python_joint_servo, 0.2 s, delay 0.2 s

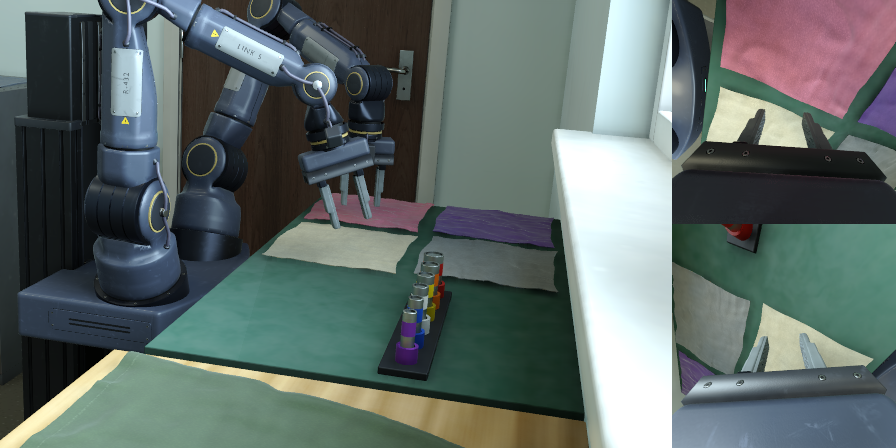R joints -85 19 -68 112 -7 48 -95, 416 -112 866, 32 4 -95, -85 -42 -31, 44. L joints -9 15 16 107 -24 69 -38, 385 135 840, 0 0 -100, 96 30 0, 53. Torso joints 312. Base. Camera 678 -1469 1206, -20 95 -25, 97 22 6
right.servo_j([-1.482, 0.329, -1.188, 1.956, -0.116, 0.839, -1.658])
right.gripper.move(0.044)
left.servo_j([-0.152, 0.258, 0.276, 1.867, -0.419, 1.211, -0.660])
left.gripper.move(0.053)
torso.move(0.312)
base.move(0.000, 0.000, 0.000)

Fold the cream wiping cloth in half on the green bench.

right.servo_j([-1.410, 0.462, -1.147, 1.898, 0.043, 0.978, -1.552])
left.servo_j([-0.187, 0.310, 0.315, 1.854, -0.431, 1.202, -0.730])
left.gripper.move(0.050)
base.move(0.000, 0.000, 0.001)
